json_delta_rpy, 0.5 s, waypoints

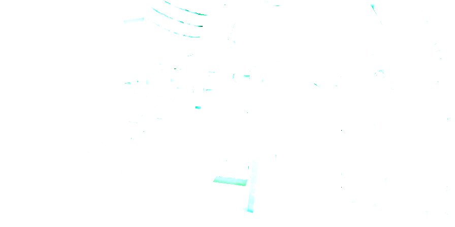R 431 -89 179, 0 0 -100, 0 -100 0, 128. L 353 304 137, 0 0 -100, 99 15 0, 20. Base. Camera -231 837 403, 73 -58 -36, -62 -79 1

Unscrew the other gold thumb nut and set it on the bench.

{"right": {"position": {"x": -0.1, "y": 0.2, "z": 0.0}}, "left": {"position": {"x": 5.6, "y": 0.7, "z": 12.0}, "rotation": {"roll": 0.0, "pitch": 0.0, "yaw": -2.1}, "grip": 0.10}, "base": {"forward": -0.1, "left": 0.0, "turn_left": 0.0}}
